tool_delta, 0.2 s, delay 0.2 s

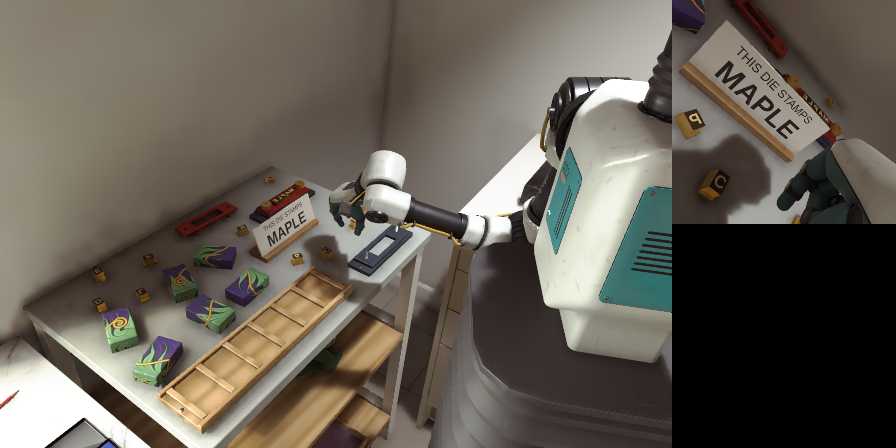R 59 709 995, 15 97 17, -74 0 67, 19, tips 15 23 124, 15 70 126, 6 44 74, -10 40 66, -22 39 59. Base. Camera 1654, 2 58 82, 100 -4 0

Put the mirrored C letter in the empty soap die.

R500499499500500500500t500500500i499501500m500500500r500500500l500500500 B514488540
